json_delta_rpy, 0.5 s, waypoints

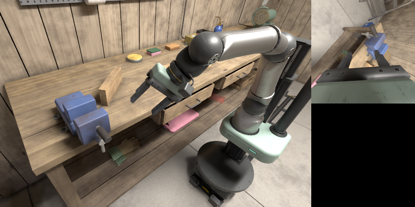R 679 -138 1043, 49 -39 -78, 65 -43 62, 70. Camera 923 167 1358, -54 -57 -62, -76 65 6

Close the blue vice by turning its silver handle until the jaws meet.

{"arm": {"position": {"x": 111.4, "y": -13.3, "z": -57.3}, "rotation": {"roll": -14.4, "pitch": -3.0, "yaw": 23.7}}}
